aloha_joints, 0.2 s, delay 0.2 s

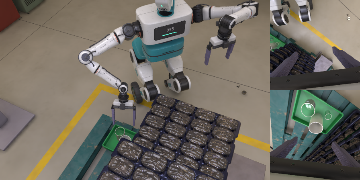R joints 49 78 -97 117 18 -53 100, 392 -421 290, 46 -22 -86, 43 90 0, 128. L joints 114 46 -88 108 -67 103 -115, 397 196 667, 0 0 -100, 0 100 0, 128. Torso joints 75. Camera 1215 -510 1641, -62 14 -78, 31 95 -7
[1.992, 0.808, -1.527, 1.890, -1.177, 1.803, -2.006, 1.00, 0.856, 1.358, -1.693, 2.044, 0.312, -0.926, 1.737, 1.00, 0.075]

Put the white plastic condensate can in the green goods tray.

[1.992, 0.809, -1.527, 1.891, -1.177, 1.802, -2.006, 1.00, 0.862, 1.369, -1.687, 2.061, 0.324, -0.934, 1.727, 1.00, 0.075]
